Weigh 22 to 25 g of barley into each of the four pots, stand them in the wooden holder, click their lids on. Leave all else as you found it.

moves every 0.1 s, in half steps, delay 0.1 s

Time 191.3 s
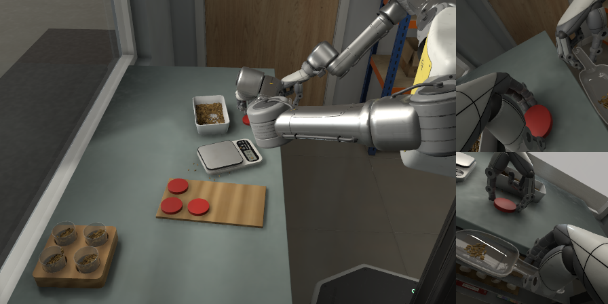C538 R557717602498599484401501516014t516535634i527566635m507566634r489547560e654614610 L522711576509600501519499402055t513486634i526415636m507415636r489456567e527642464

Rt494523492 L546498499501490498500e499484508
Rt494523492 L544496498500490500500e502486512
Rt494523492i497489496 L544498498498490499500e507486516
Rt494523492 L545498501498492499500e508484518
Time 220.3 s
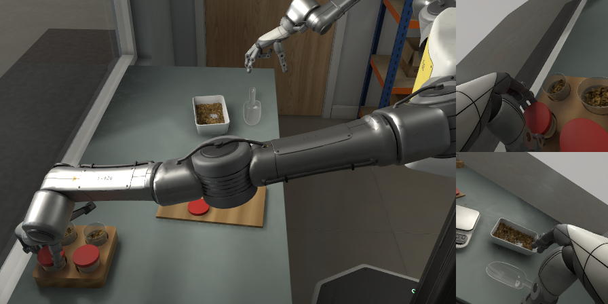C538 R534671588499599489400500508103t509490633i526613634m507613636r489543572e640587610 L398699412500600500578500438051t513482634i527414635m507415634r489454561e500623395

L503500499500500500500t502474494i498515498m500509498
L504496500t500492499i499504500m500503500
L506498500t500501500i500499500m500499500
L509498499
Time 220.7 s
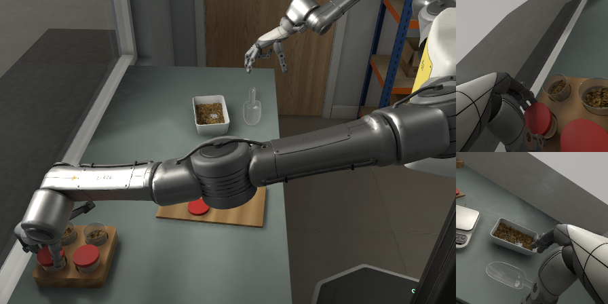C538 R533671588499599489400500508103t509490633i526613634m507613636r489543572e640587610 L398698412500600500578500438052t513483634i527415635m507415634r488454560e500622393

Li500499500m500499500
Lt500499500i500499500m500499500
Lt500502500i500497500m500497500
Lt499508500i499492500m500492500r501502504
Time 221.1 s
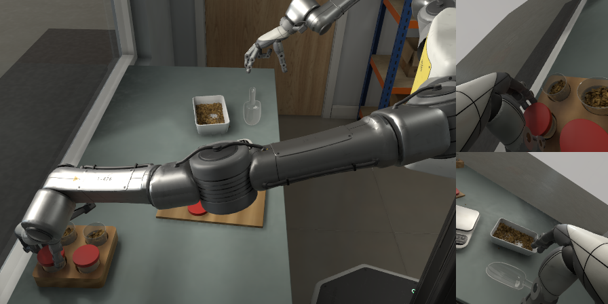C538 R533671588499599489400500508103t509490633i526613634m507613636r489543572e640587610 L398698412500600500578500438056t513485634i527412635m507413634r488454560e500621390

Lt498510500m500491501r501501506
Lt499505500i499496500m500495501r500501507
Li499501500r500501506
Lm500502500r500501505
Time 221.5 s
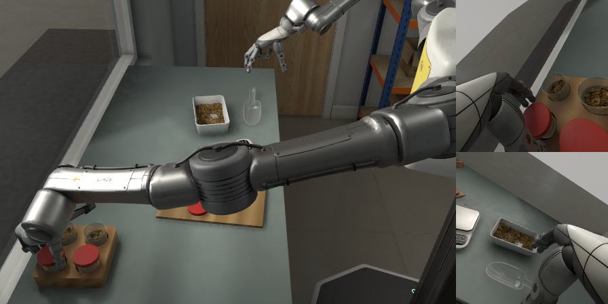C538 R533671588499599489400500508103t509490633i526613634m507613636r489543572e640587610 L398698412500600500578500438071t511493634i526405635m507405635r489455565e500621390

Lt500499500i500501500r500501503
hold
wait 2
L506494500
L506480500500502500500
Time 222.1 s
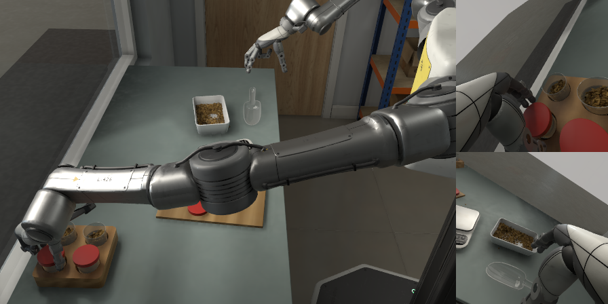C538 R533671588499599489400500508103t509490633i526613634m507613636r489543572e640587610 L398698412500600500578500438069t512492634i526406635m507406635r489457571e500621390

L507462503
L525452514e505438450
L546450525e509414433
Re491502501 L571468537500502500500e513414441
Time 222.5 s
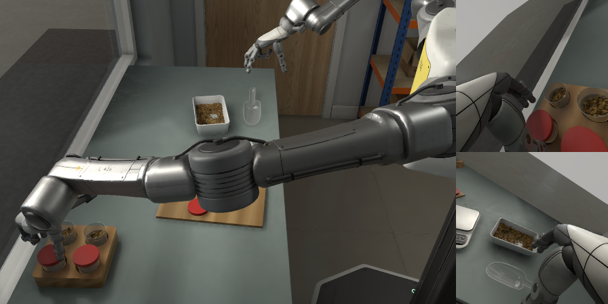C538 R533671588500599489400500508103t509490633i526613634m507613636r489543572e640587610 L400692414500600500578500437069t512492634i526406635m507406635r489457571e500613383

L587490552500504500500e512420464
L590502555e509424488
L585504551e508440497
L582504548501504498500e511472483
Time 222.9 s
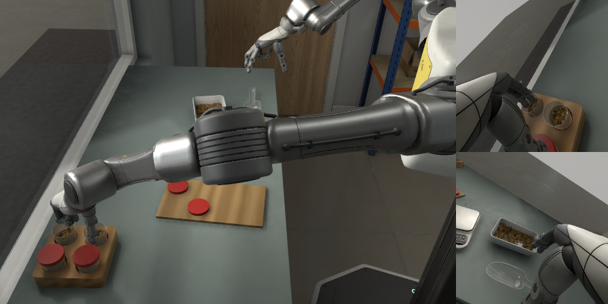C538 R534671588499599489400500508103t509490633i526613634m507613636r489543572e640587610 L416689424499600499577500436069t512492634i526406635m507406635r489457571e503593374

L584506548e513512462
L585508546503502499500
L585506551504502500500
L588504554503504499500
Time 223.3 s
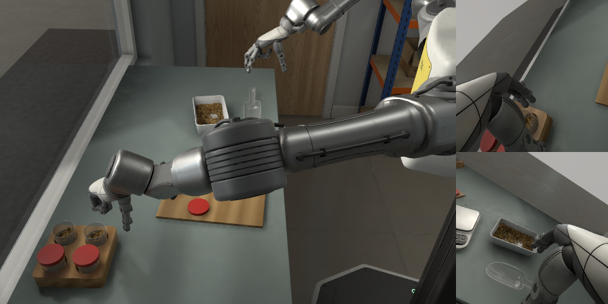C538 R533671588499599489400500508103t509490633i526613634m507613636r489543572e640587610 L436690435499600499575500434069t512492634i526406635m507406635r489457571e507592365

L591502558
L593502558503502499500
L591504558503504499500
L592506556e494522510
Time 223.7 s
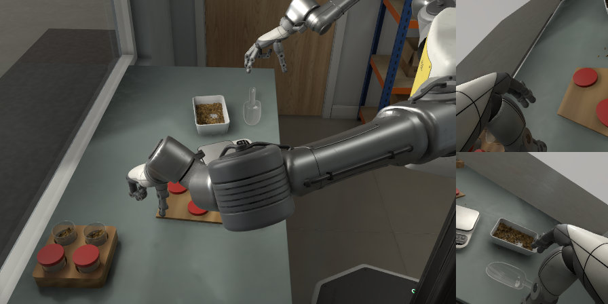C538 R533671588499599489400500508103t509490633i526613634m507613636r489543572e640587610 L453690447499600500574500433069t512492634i526406635m507406635r489457571e509599359

L592506556501504498500
L588506554500504500500
L580520549500504500500
L563536538
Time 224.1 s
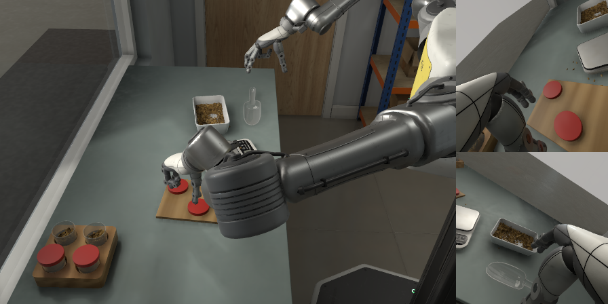C538 R533671588499599489400500508103t509490633i526613634m507613636r489543572e640587610 L475692460499600500572501431069t512492634i526406635m507406635r489457571e508605362

L535540520
L511534504
L501520496
hold
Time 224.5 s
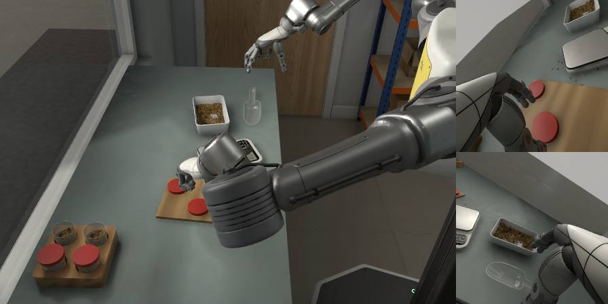C538 R533671588499599489400500508103t509490633i526613634m507613636r489543572e640587610 L481700464500600500572500430069t512492634i526406635m507406635r489457571e507613365

hold
hold
hold
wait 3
L500508500
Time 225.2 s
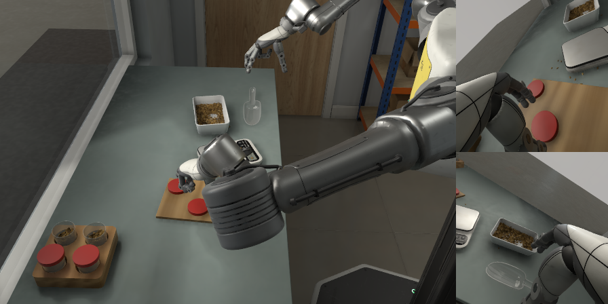C538 R533671588499599489400500508103t509490633i526613634m507613636r489543572e640587610 L481701464500600500571500430069t512492634i526406635m507406635r489457571e507614365

L497520501e496508511
L496530500e496518516
L496532499
L501530498
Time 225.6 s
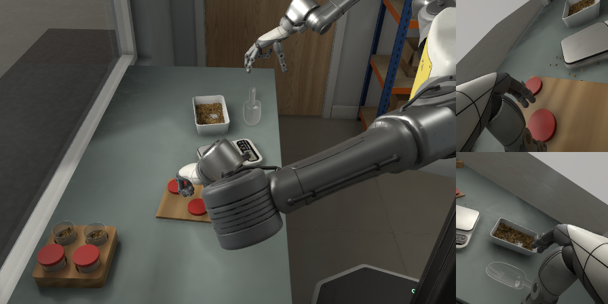C538 R533671588499599489400500508103t509490633i526613634m507613636r489543572e640587610 L480706465500600500571500430069t512492634i526406635m507406635r489457571e506616366

L503524499
L503514499
L501504496
hold
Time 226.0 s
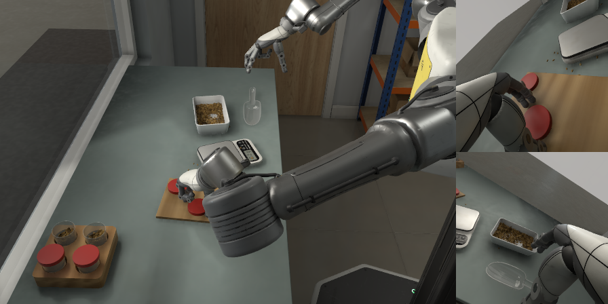C538 R533671588499599489400500508103t509490633i526613634m507613636r489543572e640587610 L480710465500600500571500430069t512492634i526406635m507406635r489457571e507621367

hold
Lt500498500i500503500m500502500
Lt501495500i500506500m500505500
hold
Lt501495500i500505500m500505500
Lt501495500i500505500m500505500
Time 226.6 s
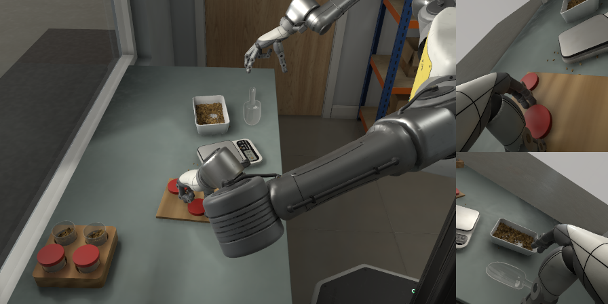C538 R533671588499599489400500508103t509490633i526613634m507613636r489543572e640587610 L480710465500600500571500430062t512489634i526412635m507410635r489457571e507621367

Li500505500m500505500
Lt501496500i500505500m500505500
Lt500501500i500499500m500505500
Lt500497500i499501500m500501500
Lm500499500r500500499
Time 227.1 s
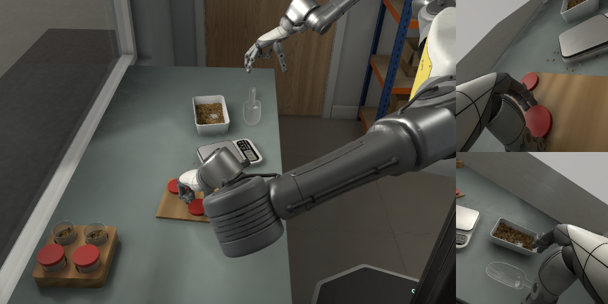C538 R533671588499599489400500508103t509490633i526613634m507613636r489543572e640587610 L480710465500600500571500430055t512487634i526415635m507416635r489457571e507621367

Lt500495500i500502500m500499500r500500498
Lr500500497
Lm500501500
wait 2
L501488498
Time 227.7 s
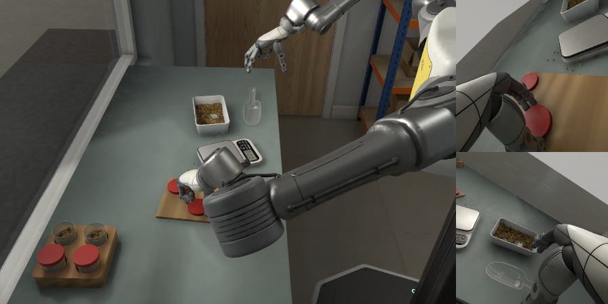C538 R533671588499599489400500508103t509490633i526613634m507613636r489543572e640587610 L480710465500600500571500430055t513486634i526415635m507415635r489457568e507621367

L501474498
L500452500
L496436499
L475430488501498498500e496434494
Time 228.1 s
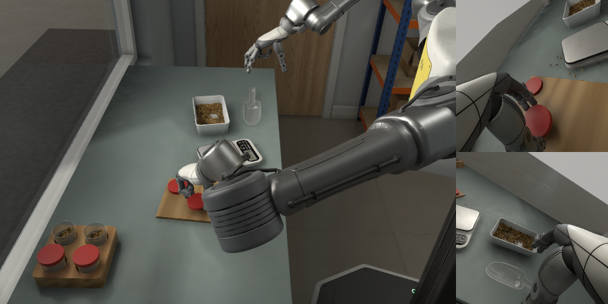C538 R533671588499599489400500508103t509490633i526613634m507613636r489543572e640587610 L480703465500600500571500430055t513486634i526415635m507415635r489457568e507617366

L449438478e498434493
L424460468500498500500e500452496
L410482462498496499500
L405492458
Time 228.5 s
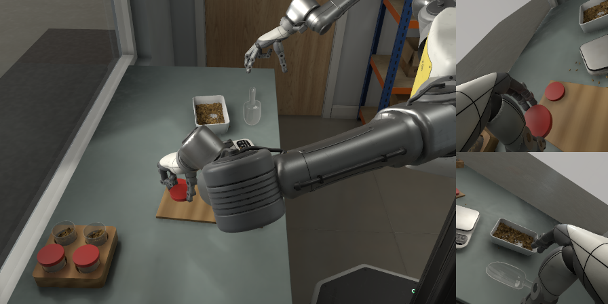C538 R533671588499599489400500508103t509490633i526613634m507613636r489543572e640587610 L467692459500600500573500431055t513486634i526415635m507415635r489457568e507605364

L406494461500498500500
L406494461501496503500
L406494461501496503500
L405494458499496502500
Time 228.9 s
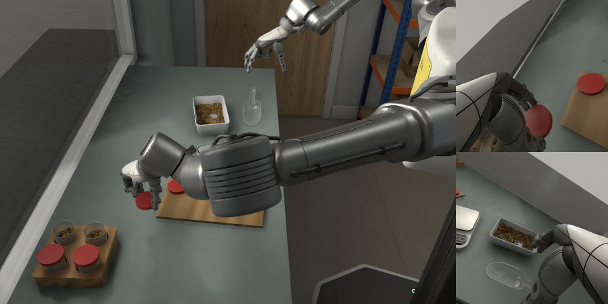C538 R533671588499599489400500508103t509490633i526613634m507613636r489543572e640587610 L446692451501600500574499433055t513486634i526415635m507415635r489457568e506600366

L406494461499496502500e481470555
L406494461499496502500e477470570
L404492460497496501500e479498565
L403492462497496501500e482538551
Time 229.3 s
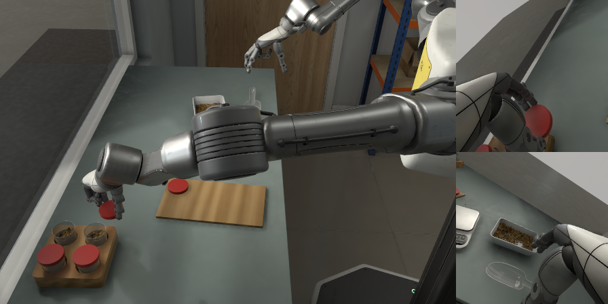C538 R533671588499599489400500508103t509490633i526613634m507613636r489543572e640587610 L425691442501600500576500435055t513486634i526415635m507415635r489457568e502593376

L408494461499496502500
L412498461499496502500
L423502465497496501500
L453514477
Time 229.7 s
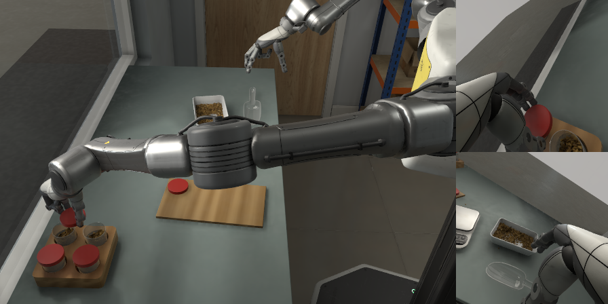C538 R533671588499599489400500508103t509490633i526613634m507613636r489543572e640587610 L404690435501600501577500437055t513486634i526415635m507415635r489457568e499605385

L481522488
L498518493
hold
hold
